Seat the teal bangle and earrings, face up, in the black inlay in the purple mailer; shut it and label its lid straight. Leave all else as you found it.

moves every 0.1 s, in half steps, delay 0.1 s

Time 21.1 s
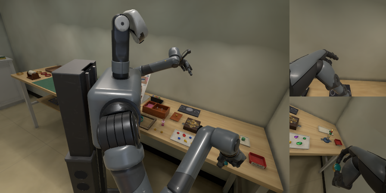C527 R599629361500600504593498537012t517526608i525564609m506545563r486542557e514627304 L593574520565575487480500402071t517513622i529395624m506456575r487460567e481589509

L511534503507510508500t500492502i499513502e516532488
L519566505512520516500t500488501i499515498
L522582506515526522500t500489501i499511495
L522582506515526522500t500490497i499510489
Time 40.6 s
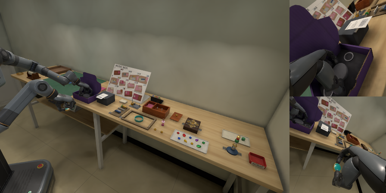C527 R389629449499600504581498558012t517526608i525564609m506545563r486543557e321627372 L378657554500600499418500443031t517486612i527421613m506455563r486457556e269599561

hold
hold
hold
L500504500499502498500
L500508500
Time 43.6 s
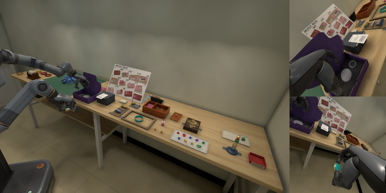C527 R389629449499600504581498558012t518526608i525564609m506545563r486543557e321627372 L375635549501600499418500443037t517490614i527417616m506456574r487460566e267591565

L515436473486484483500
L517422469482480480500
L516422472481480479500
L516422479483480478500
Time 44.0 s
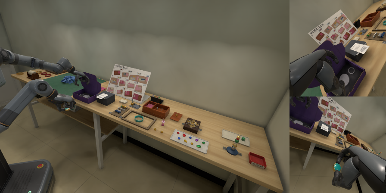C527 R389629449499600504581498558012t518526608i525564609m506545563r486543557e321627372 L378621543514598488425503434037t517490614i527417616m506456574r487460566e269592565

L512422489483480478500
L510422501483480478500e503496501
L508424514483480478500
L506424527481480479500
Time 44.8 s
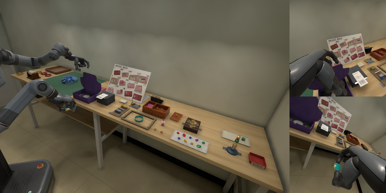C527 R389629449499600504581498558012t518526608i525564609m506545563r486543557e321627372 L383587549551582473450502413037t517490614i527417616m506456574r487460566e269593564

L502486508498496497500
hold
hold
hold
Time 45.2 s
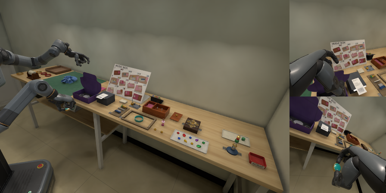C527 R389629449499600504581498558012t518526608i525564609m506545563r486543557e321627372 L383583550555579473454501411037t517490614i527417616m506456574r487460566e270593564

B506500504
B518500512
B530501523
L510506506 B541501532
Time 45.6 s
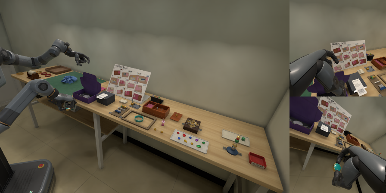C527 R392628452500600505580497560012t518526608i525564609m506545563r486543557e329627376 L385582553556579474455502411037t517490614i527417616m506456574r487460566e273593566

R506504506 B550502537
R503502505 B557502540
L498500501 B562503544
B564503545
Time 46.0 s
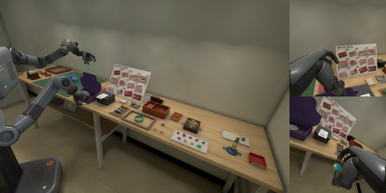C527 R412629475499600504573498569012t518526608i525564609m506545563r486543557e360627393 L393583575558579480466502406037t517490614i527417616m506456574r487460566e280593575

B563503545
B560503541
B554502537
B546502530
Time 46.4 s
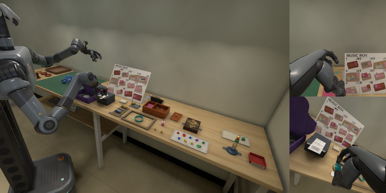C527 R432629504498600504563498578012t518526608i525564609m506545563r486543557e390627415 L400584601560579488479501402037t517490614i527417616m506456574r487460566e287593585

B536501524
B525501516
R497496495 L497496495 B513501508
hold
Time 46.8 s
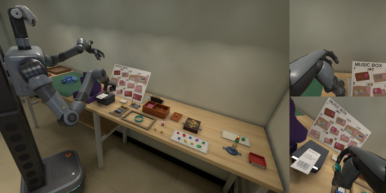C527 R441629521498600503557499582012t518526608i525564609m506545563r486543557e402627426 L403584615560579492485501401037t517490614i527417616m506456574r487460566e290593590

hold
hold
hold
hold
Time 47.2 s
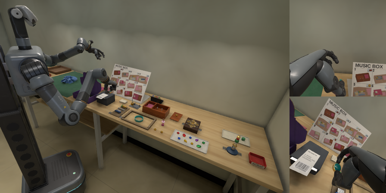C527 R441629520498600504557498582012t518526608i525564609m506545563r486543557e402627425 L402583614561579492485502401037t517490614i527417616m506456574r487460566e290593590

R465506520
R426510536
R408512541
R411512542500502500500
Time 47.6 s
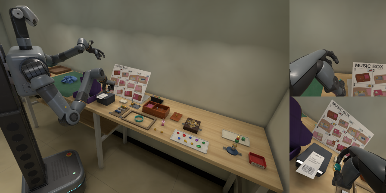C527 R431630525498600504557498582012t518526608i525564609m506545563r486543557e399629429 L402583614560579492485502401037t517490614i527417616m506456574r487460566e290593590

R414514543
R414514543
R414514543
R412514544
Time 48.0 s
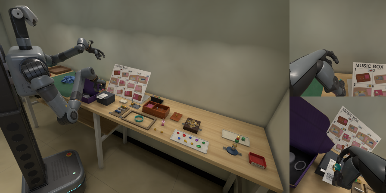C527 R412633534498600504558498581012t518526608i525564609m506545563r486543557e394632436 L402583614560579492485502401037t517490614i527417616m506456574r487460566e290593590

R414512543501500502500e496498537
R414512543e513490539
R416512542e527482542
R414514543e532476551
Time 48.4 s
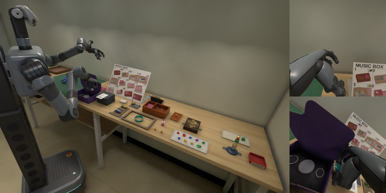C527 R392636544498600504558498581012t518526608i525564609m506545563r486543557e395630445 L402583614561579492485502401037t517490614i527417616m506456574r487460566e290593590

R415514540e509484555
R413514541499502503500e477494557
R418514543
R429520541
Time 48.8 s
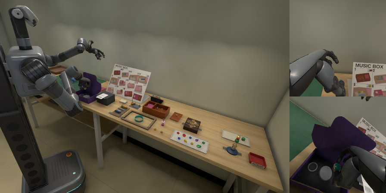C527 R374639553497600504559499580012t518526608i525564609m506545563r486543557e393628457 L402583614561579492485502401037t517490614i527417616m506456574r487460566e290593590

R460532535
R489540529502500499500
R505528516
hold
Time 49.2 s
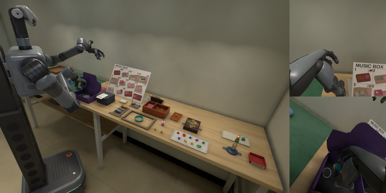C527 R366646560498600504560498580012t518526608i525564609m506545563r486543557e390627461 L402583614561579492485502401037t517490614i527417616m506456574r487460566e290593590

hold
R500500500
R498502501
R495516499
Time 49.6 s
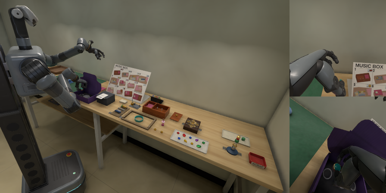C527 R367647561498600504559498580012t518526608i525564609m506545563r486543557e390627460 L402583614561579492485502401037t517490614i527417616m506456574r487460566e290593590

R489532497
R492538498
R495536499
R499534498
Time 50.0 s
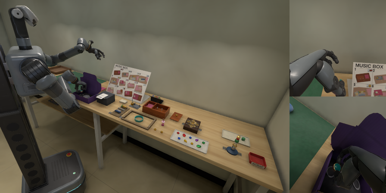C527 R365653560498600504559498580012t518526608i525564609m506545563r486543557e389629458 L402583614561579492485502401037t517490614i527417616m506456574r487460566e290593590

R500532500e504500495
R500520500
hold
hold
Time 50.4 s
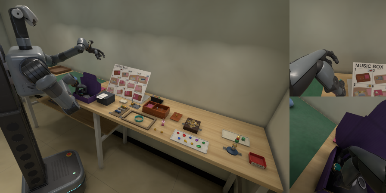C527 R365659560498600504559498580012t518526608i525564609m506545563r486543557e389629458 L402583614561579492485502401037t517490614i527417616m506456574r487460566e290593590

hold
hold
R500504500498500501500t501508497i499490496m500500501
R500508500t503515493i499484491m500499502r500499501
R500508500t503523489i498477485
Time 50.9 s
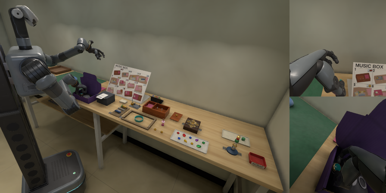C527 R365660560498600503559499580011t517527608i525564609m506545564r486543557e389629458 L402583614561579492485502401037t517490614i527417616m506456574r487460566e290593590

R499506498t503518492i499482489m500500501
Rt501506498i499493497m500501499r500501500
Rt501499500i500501500r500501499
Rt501498500
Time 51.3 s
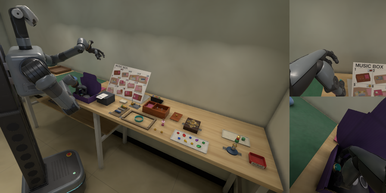C527 R365660560498600503559499580012t516526608i526564610m506545564r486543557e389629457 L402583614561579492485502401037t517490614i527417616m506456574r487460566e290593590

Rt501497500i500502500
Rt500497500i500502500
Rt500494501i500507499m500499502r500499502
Rt500496500i500506499m500499505r500499505
